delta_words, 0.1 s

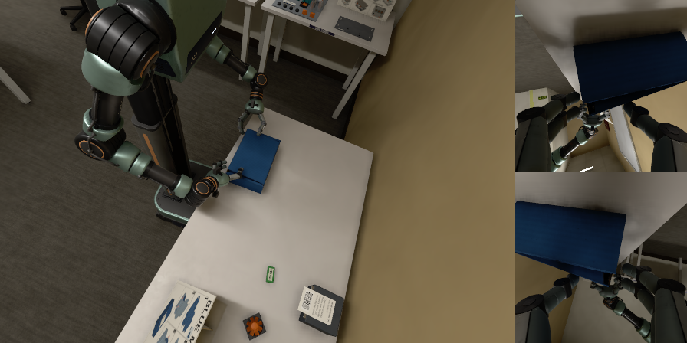R 14 867 506, 47 47 75, -88 27 38, 60, tips 0 -40 145, 12 38 147, -12 37 146. L 87 867 702, -11 48 -87, 93 -27 -26, 62, tips 0 41 146, 12 -38 147, -12 -38 146. Base. Camera 1753, 12 86 49, 99 -14 0

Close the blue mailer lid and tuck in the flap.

R left 2 down 17 away 1 tipnear 2 tipright 1 open 3t500498500i500500500m500501500 L left 3 down 16 away 1 tipaway 1 tipright 2 close 1t500498500i500500500m500500500 B500500500
